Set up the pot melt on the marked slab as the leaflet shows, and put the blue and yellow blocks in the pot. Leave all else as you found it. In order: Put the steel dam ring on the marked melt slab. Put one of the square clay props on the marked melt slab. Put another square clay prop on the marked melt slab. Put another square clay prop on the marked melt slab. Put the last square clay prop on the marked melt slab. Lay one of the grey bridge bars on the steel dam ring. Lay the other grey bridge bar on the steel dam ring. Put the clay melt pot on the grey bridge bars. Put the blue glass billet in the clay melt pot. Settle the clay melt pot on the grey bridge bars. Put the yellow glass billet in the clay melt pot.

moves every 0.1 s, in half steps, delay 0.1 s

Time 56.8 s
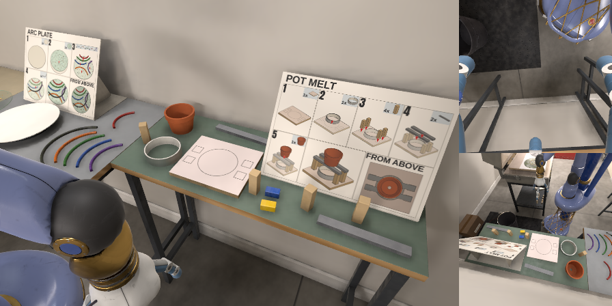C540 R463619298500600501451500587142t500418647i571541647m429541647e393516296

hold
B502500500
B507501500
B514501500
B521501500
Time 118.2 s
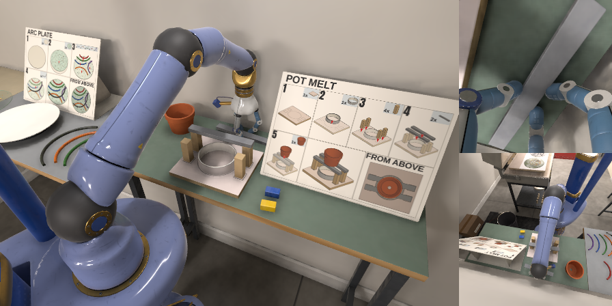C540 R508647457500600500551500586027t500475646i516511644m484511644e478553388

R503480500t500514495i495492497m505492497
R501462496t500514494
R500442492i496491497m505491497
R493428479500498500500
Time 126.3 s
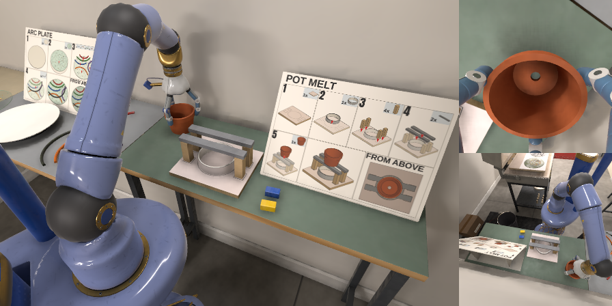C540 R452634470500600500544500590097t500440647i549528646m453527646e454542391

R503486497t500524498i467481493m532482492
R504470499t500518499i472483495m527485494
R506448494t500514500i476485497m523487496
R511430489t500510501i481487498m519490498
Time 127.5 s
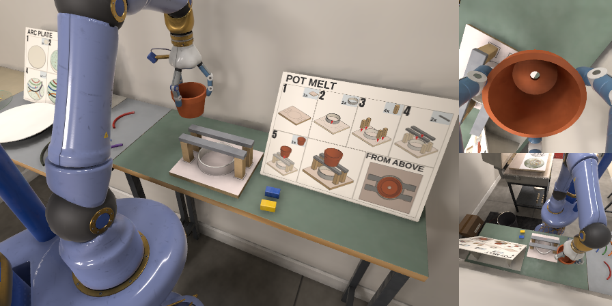C540 R468602446501600501544499590097t500440647i549527647m454526647e454525367

R565486412t500512500
R562490412t500511500i482488498m516490498
R558500419t500510500i483489498m515491498
R552510428t500509501i484489499m514491499
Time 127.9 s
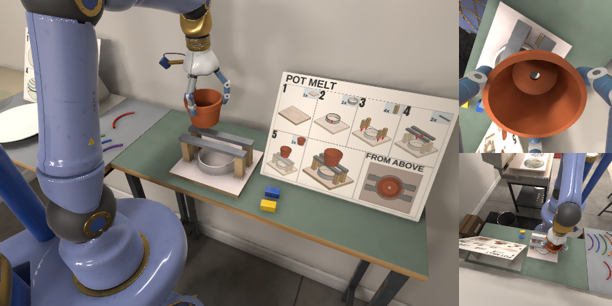C540 R481599427501600501544499590097t500440647i549527647m454526647e451519354

R535522453t500508501i485490499m513492499
R520528477i486490499
R508520492499500501500m512493499
Rt500510500m513493498
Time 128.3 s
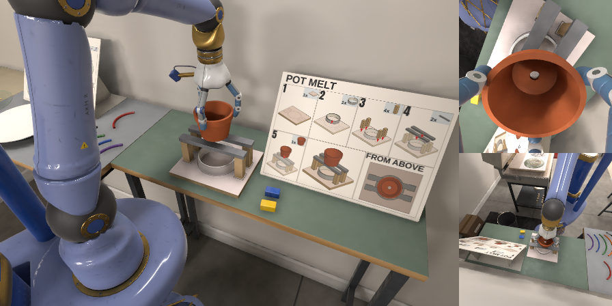C540 R487603418500600500544500590097t500439647i549527647m454525647e451518349

hold
hold
R506512500
R507524501
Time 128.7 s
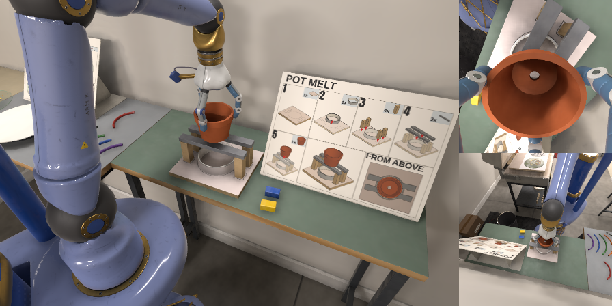C540 R487604418500600500544500590097t500439647i549527647m454526647e451518349

R507524501t500508501i487490499m511493499
R504518501
Ri488491499
hold
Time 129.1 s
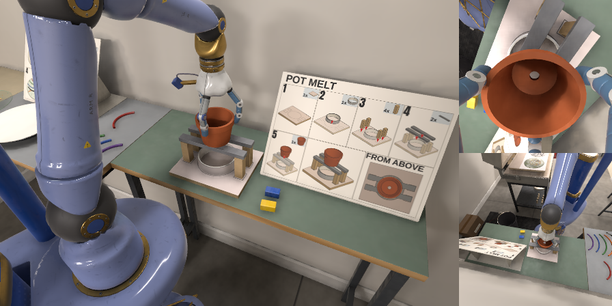C540 R487608419500600500544500590097t500438647i549526647m454525647e452519351

Rt500510500i487491499
hold
R504504499t500508501i490493500m508494500
R504506499t500502501i497498500m503498500
Rt500499500i501500500m499500500
R504506499t500499500i501501500m499501500
Rt500498500i502501500m498501500
Rt500498500i502501500m498501500
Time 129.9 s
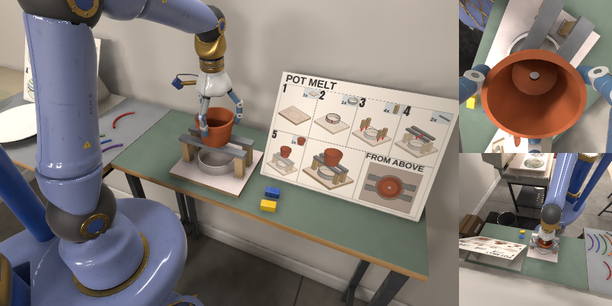C540 R487609419500600500544500590101t500437647i551527647m453526647e452519351

Rt500495500i505503500m494504500
Rt500492500i508506500m488508500
R504500499t500495500
R504486499t500499500
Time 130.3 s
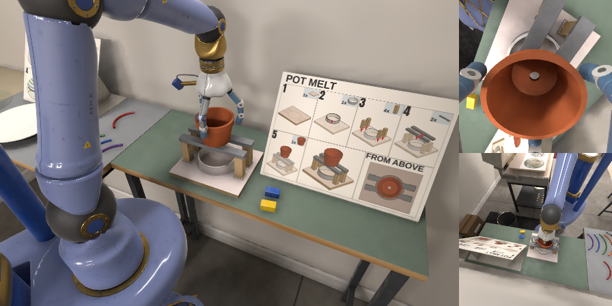C540 R487609419500600500544500590117t500430647i557531647m444531647e452519351

R503472500i502502500
R503468500
R504474499
R504486499
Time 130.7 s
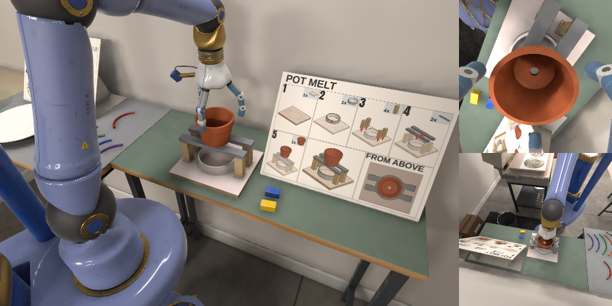C540 R487602419500600500544500590122t500431647i560534647m440534647e451518350

R504496499
R504502499
hold
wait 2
R506484497t500507500i496498500m505498500
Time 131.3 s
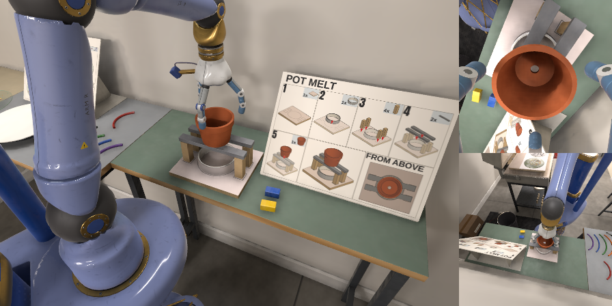C540 R487601419500600500544500590122t500431647i560534647m440534647e451518349

R511464494500502500500t500512500i491495500m510495500
R530456479500506500500t500512500i490495500m510494500
R551460463500510500500i490495500m510494500
R566484450499512501500t500504500i490495500m510494500
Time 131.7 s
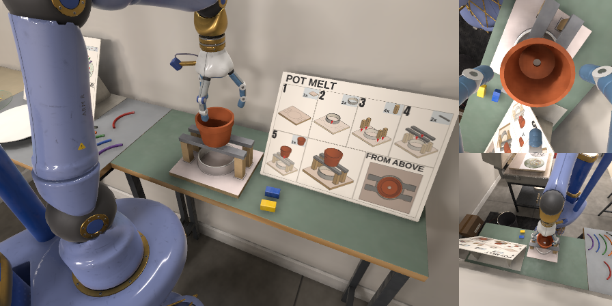C540 R490594416500600500546500589104t500441647i553530647m448530647e450518347

R576510440499512501500t500503500i490494500m510494500
R579530438500514500500t500505500i490494500m510494500
R576542440500516500500t500507500i490494500m510494500
R572552445499516499500t500508500i490494500m510494500
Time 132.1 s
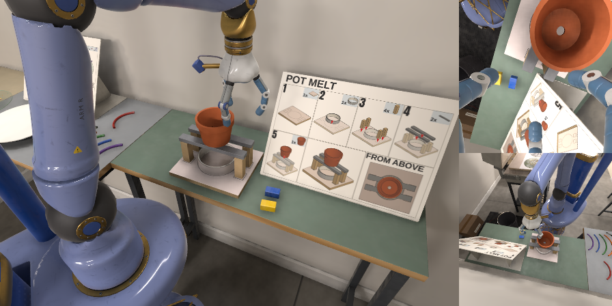C540 R505594404500600501554500584083t500446647i542524647m459523647e453518346

R568560446499516499500t500509500i490494500m511494500
R561568450500518500500t500512500i489494500m510495500
R554578458500516500500t500512500i495497500m505498500
R544588467499514499500t500513500i495497500m504498500
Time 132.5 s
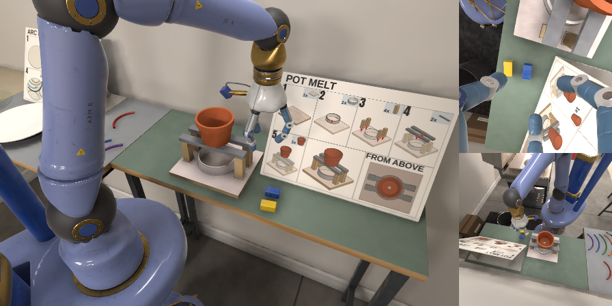C540 R519607392500600500565500576058t500457647i530517647m471517647e460520347

R535592473499514499500t500504499i494496498m506496498
R523590483500512500500t500513495i481489492m519489492
R513584490501510499500t500502500i499499500m501499500
R507566496500506497500t500510498i491495497m508495497
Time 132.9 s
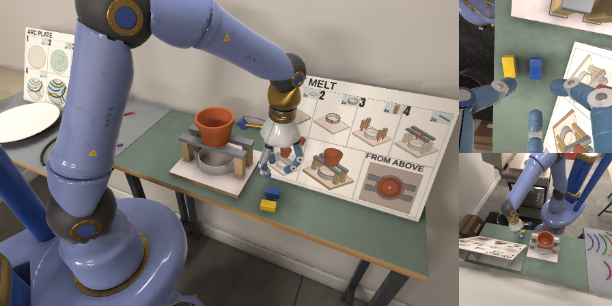C540 R527626386499600500572501569036t500469646i521512645m480512645e470524350

R504546499t500498502i509505504m490506504
R503524500t500498501i507504502
Rm492505503
hold
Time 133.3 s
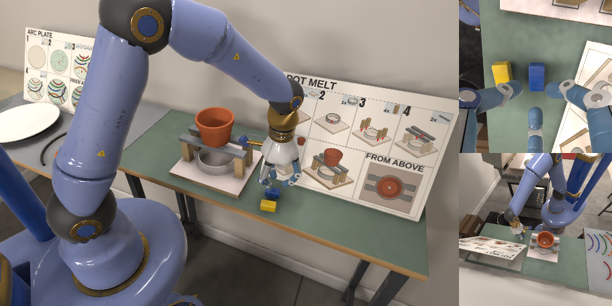C540 R527636386500600500574500567035t500473646i521512646m479512646e474527352

hold
R507516501500502500500
R510532501
R508538503
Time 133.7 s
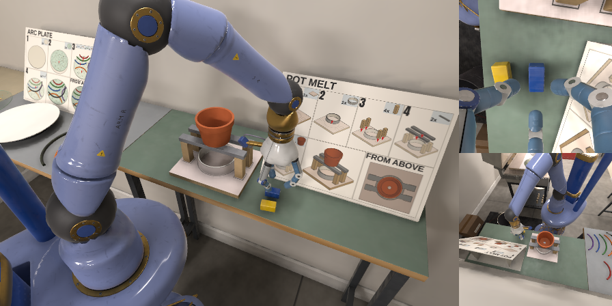C540 R527637386501600500574500567042t500471646i525514646m475514647e475527353

R506536500
R503530500
R503522500
R503512500
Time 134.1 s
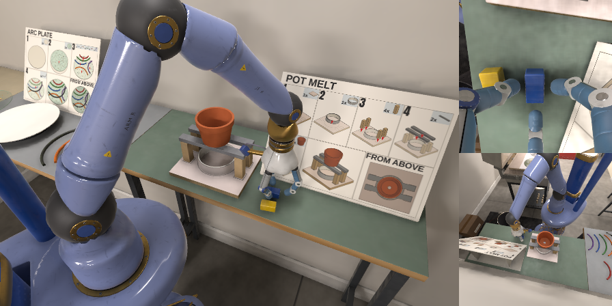C540 R528645386500600500575500566042t500471646i525514646m475514647e479530355

hold
hold
Rt500502500i498499500m503498500
Rt500508500i493496500m507495500
Rt500511500i490494500m511494500
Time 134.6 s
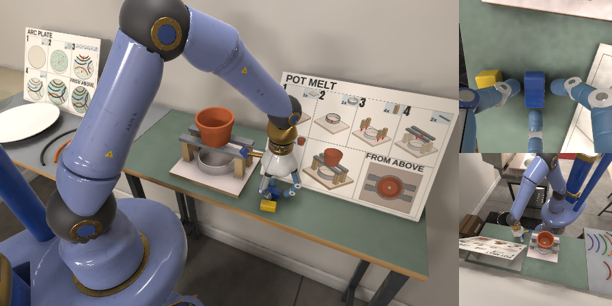C540 R528646386501600500575500566039t500472646i524514646m476514647e479531355

Rt500504500i497499500m502499499
Rt500504499i494497498m507496498
Rt500506497i491495495m509495495
R504500499t500509497i489493495m512493495
